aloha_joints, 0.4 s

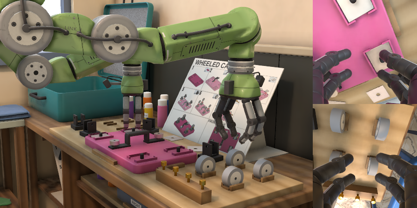R joints 13 0 71 30 136 125 -158, 548 -303 134, 0 0 -100, 21 -98 0, 34, tips 18 -25 147, 18 25 147, -18 24 146, -18 -24 146. L joints -9 5 24 82 122 146 11, 501 127 86, -1 0 -100, 49 87 -1, 42, tips 19 29 146, 18 -29 147, -18 -29 147, -18 30 147. Torso joints 771. Base. Camera -167 -1060 404, 53 83 -19, 84 -54 0
[-0.162, 0.090, 0.426, 1.426, 2.122, 2.553, 0.195, 0.34, 0.019, 0.029, 0.146, 0.018, -0.029, 0.147, -0.018, -0.029, 0.147, -0.018, 0.030, 0.147, 0.222, 0.000, 1.232, 0.520, 2.379, 2.181, -2.765, 0.27, 0.018, -0.025, 0.147, 0.018, 0.025, 0.147, -0.018, 0.024, 0.146, -0.018, -0.024, 0.146, 0.771, 0.000, 0.000, 0.000]

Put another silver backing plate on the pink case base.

[-0.172, 0.190, 0.455, 1.235, 2.226, 2.412, -0.484, 0.34, 0.019, 0.030, 0.146, 0.018, -0.030, 0.147, -0.018, -0.030, 0.147, -0.018, 0.029, 0.147, 0.223, 0.000, 1.232, 0.520, 2.379, 2.181, -2.765, 0.27, 0.018, -0.025, 0.147, 0.018, 0.025, 0.147, -0.018, 0.025, 0.146, -0.018, -0.025, 0.146, 0.771, 0.000, 0.000, 0.000]
